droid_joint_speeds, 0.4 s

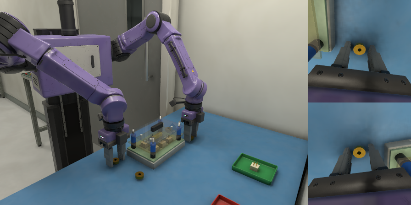R joints 115 10 42 91 -43 -60 66, 501 -60 17, 0 0 -100, -15 99 0, 42. L joints 124 9 6 84 -2 -48 29, 567 263 20, 0 0 -100, -15 99 0, 42. Torso joints 690. Base. Camera 1048 -372 457, -70 62 -35, 66 75 1

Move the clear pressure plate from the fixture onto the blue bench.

[0.19, 0.05, 0.05, 0.06, 0.18, -0.16, -0.01, 0.56, 0.36, 0.13, 0.13, 0.11, -0.09, -0.36, -0.42, 0.56, 0.000, 0.000, 0.000, 0.000]
